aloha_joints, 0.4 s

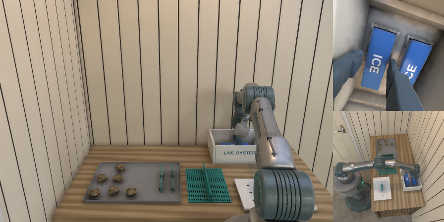R joints -16 66 46 0 66 -95, 757 201 58, 1 0 -100, -94 -35 -1, 52. Torso joints 216. Base. Camera -646 42 755, 87 35 -35, 37 -93 -2
[-0.271, 1.159, 0.811, -0.003, 1.160, -1.655, 0.58, 0.216, 0.000, 0.000, 0.000]

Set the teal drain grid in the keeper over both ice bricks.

[-0.280, 1.017, 0.899, -0.006, 1.190, -1.601, 0.58, 0.216, 0.000, 0.000, 0.000]
